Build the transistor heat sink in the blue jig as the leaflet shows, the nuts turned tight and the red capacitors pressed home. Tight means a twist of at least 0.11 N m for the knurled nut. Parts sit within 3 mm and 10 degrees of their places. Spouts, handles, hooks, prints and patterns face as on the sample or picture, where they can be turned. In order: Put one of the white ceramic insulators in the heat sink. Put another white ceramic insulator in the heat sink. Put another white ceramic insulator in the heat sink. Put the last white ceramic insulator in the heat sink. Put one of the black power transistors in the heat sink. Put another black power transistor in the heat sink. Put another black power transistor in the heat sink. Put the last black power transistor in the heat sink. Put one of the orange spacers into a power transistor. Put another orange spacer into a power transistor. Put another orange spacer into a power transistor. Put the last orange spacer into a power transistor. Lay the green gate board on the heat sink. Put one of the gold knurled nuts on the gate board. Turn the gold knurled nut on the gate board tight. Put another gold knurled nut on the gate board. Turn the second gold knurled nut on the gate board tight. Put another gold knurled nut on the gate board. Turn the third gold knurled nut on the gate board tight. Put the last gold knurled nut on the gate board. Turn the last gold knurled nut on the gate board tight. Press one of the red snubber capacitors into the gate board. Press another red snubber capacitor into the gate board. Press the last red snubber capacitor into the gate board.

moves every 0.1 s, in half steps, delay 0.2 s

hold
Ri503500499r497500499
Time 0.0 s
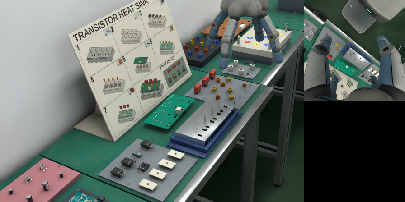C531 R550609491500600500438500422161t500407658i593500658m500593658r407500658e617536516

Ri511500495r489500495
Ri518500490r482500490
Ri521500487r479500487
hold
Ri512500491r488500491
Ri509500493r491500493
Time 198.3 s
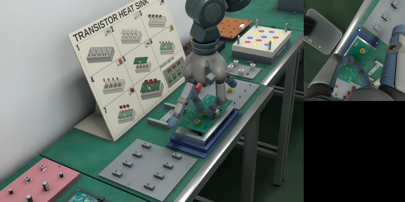C531 R525643478500600500421500561008t500486657i624500638m500514658r376500638e588554504

R502500500500386500500
R502500500500384500500
R500500500500384500500
R500500500500386500500
R500500500500386500500
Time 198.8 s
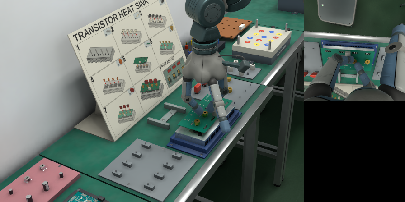C531 R525643478500600500404500472008t500486657i624500638m500514658r376500638e588555504

R500500500500386500500
R500500502500384500500
R500500502500384500500
R500500500500386500500
R500500500500386500500
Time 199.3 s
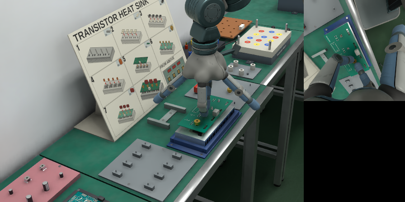C531 R525643478500600500486500401008t500486657i624500638m500514658r376500638e588555504

R500498500500384502500
R500498500500384502500e504504501
R500500500500386500500
R500500500500386500500t500505500m500495500
R498502500500384500500
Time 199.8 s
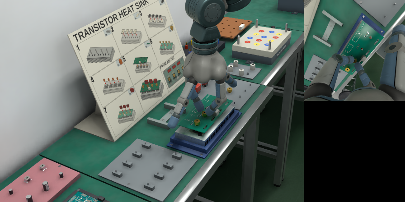C531 R525643478500600500579500438008t500486657i624500638m500514658r376500638e588555504

R500500500500392500500t500505500m500494500
R500500500500432500500t500501499m500498499
R500502500500474500500t500505498i499500501m500493497r502500502
Rt500508496i495500504m500489494r506500505
Rt500509496i493500506m500487493r507500506
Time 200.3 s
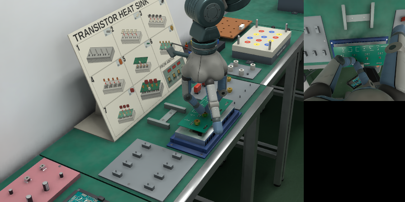C531 R525643478500600500599500516000t500491657i624500638m500509658r376500638e588555504

Ri493500506r507500506
R500502500500526500500i493500505r507500505
R500502500500570500500i493500505r507500505
R500502500500602500500i493500505r507500505
R500502500502614500500i493500505r507500505e502504500
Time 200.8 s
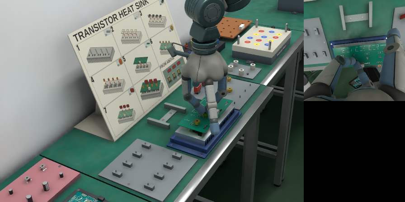C531 R525643478500600500600500504000t500493657i615500646m500508657r386500646e588555504

R500502500502616500500i493500505r507500505
R502502500500618500500i493500504r505500503
R500502500500616500500r501500500
R500502500500616500500r498500499
R500502500500616500500i496500502r501500500
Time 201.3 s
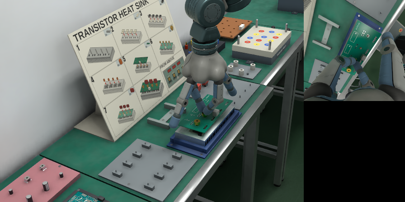C531 R525643478500600500555500416000t500492657i605500653m500508657r395500653e588555504

R500502500500616500500i496500502r503500501
R500502500500614500500i496500502r501500501
R500502500500614500500i497500501r504500502
R500502500500616500500i497500501e500506502
R500502498500616500500r500500499
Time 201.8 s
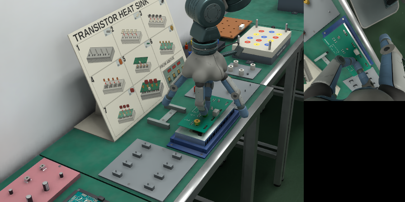C531 R525643478500600500456500410000t500492657i599500655m500508657r396500653e588554504

R500502500500616500500r501500500
R500502498500614500500r503500501
R500502500500614500500r505500502
R500502500498614502500
R500502500498616502500
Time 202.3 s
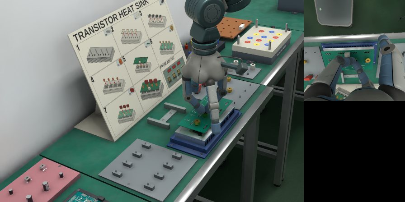C531 R525643478500600501400500494000t500492657i597500656m500508657r400500654e588555504

R500502498500616500500
R498502498500616500500
R498502500500614500500
R500502500500614502500e502508502
R500502500500616500500
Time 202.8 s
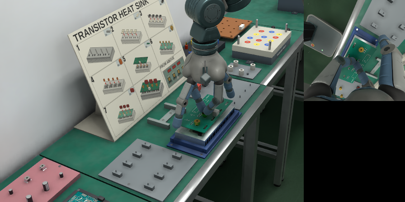C531 R525643478500600500436500577000t500493657i597500656m500508657r403500655e588554504

R500502500500616502500
R500502500500616500500
R500502500500616500500
R500502500500614500500
R500502500500590502500t500506496i503500499m500489494r497500499
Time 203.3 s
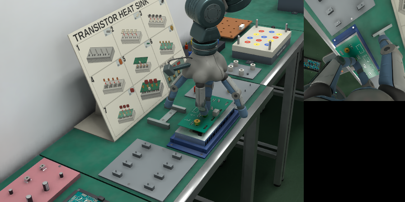C531 R525643478500600500544500590000t500493657i597500656m500508657r403500655e588555504

R500500500500546502500t500501498i512500493m500495497r487500493
Rt500496500i517500490m500503499r484500491
Rt500495500i520500487m500506500r481500487
R500500500500500500500i517500488r484500488
Rr489500491
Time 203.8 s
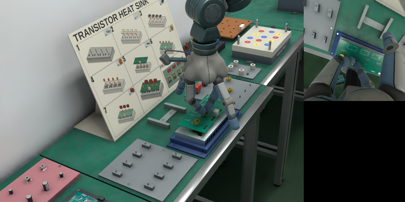C531 R525643478500600500583500556000t500490657i610500649m500509657r390500649e588554504

Ri506500495r495500496
Rr497500498
hold
hold
R500500500500454500500
R500500500500406500500
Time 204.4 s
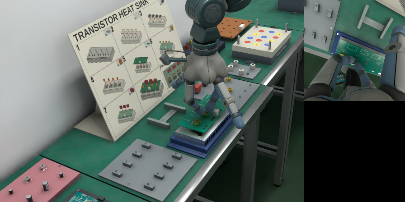C531 R525643478500600500583500556008t500487657i624500638m500514657r376500638e588554504

R500500500500386500500
R500500500500384500500
R500500500500384500500
R500500500500384498500
R500500500500386498500
